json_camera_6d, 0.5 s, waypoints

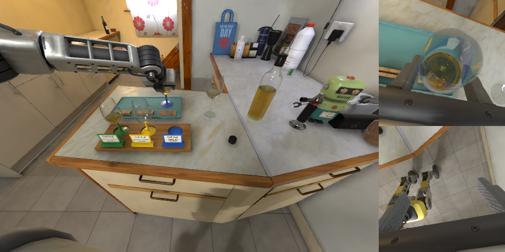R 394 -75 85, 0 72 69, 98 14 -15, 110. L -106 -169 548, 1 2 100, 100 0 -1, 64. Base. Head 12 44. Camera 406, 0 -72 -69
{"right": {"position": [0.394, -0.075, 0.085], "rotation": [0.201, -0.678, 0.707, 0.980, 0.139, -0.145], "gripper": 0.110}, "left": {"position": [-0.106, -0.169, 0.548], "rotation": [0.005, -1.000, 0.025, 1.000, 0.005, -0.006], "gripper": 0.064}, "base": [0.000, 0.000, 0.000], "head": [0.202, 0.763]}

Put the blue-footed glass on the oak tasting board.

{"right": {"position": [0.394, -0.075, 0.084], "rotation": [0.201, -0.677, 0.708, 0.980, 0.139, -0.145], "gripper": 0.110}, "left": {"position": [-0.059, -0.104, 0.499], "rotation": [0.006, -1.000, 0.023, 1.000, 0.006, -0.008], "gripper": 0.059}, "base": [0.000, 0.000, 0.000], "head": [0.202, 0.762]}
